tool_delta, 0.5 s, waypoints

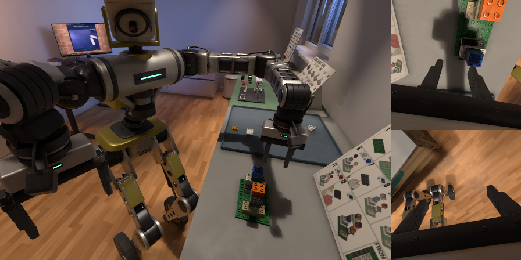R -211 294 226, 0 100 0, -70 0 -71, 110. L 245 381 460, 2 100 4, -92 0 38, 48. Base. Camera 520, 0 51 86, 100 -1 0

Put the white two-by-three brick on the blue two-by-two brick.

R500500501500500500500 L317438532502490522500 B500500500
